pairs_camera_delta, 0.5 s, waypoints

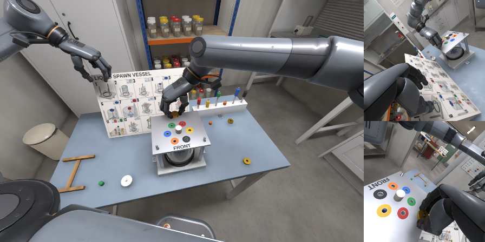R -28 -29 487, -5 69 73, -96 17 -22, 20, tips 15 26 123, 25 62 124, 6 63 124, -13 42 57. L -330 -170 501, 0 67 74, -99 13 -11, 40, tips 16 -18 123, 26 -75 125, 6 -75 125, -13 -40 67. Base. Head 10 48. Camera 541, 0 -67 -74

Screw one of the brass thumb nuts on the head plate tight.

R: position x=-4 y=+3 z=-1 rotation rx=+0.0 ry=+31.6 rz=+34.4 grip=-15 thumb thumb_x=+6 thumb_y=+32 thumb_z=-12 index index_x=-1 index_y=-15 index_z=-6 middle middle_x=+0 middle_y=-13 middle_z=-6 ring ring_x=+0 ring_y=+0 ring_z=+0 | L: position x=-1 y=+1 z=+0 rotation rx=+0.1 ry=+0.0 rz=+0.0 grip=+1 thumb thumb_x=+0 thumb_y=+1 thumb_z=+0 index index_x=+0 index_y=+0 index_z=+0 middle middle_x=+0 middle_y=+0 middle_z=+0 ring ring_x=+0 ring_y=+0 ring_z=+0 | base forward=+0 left=+0 turn_left=+0.0
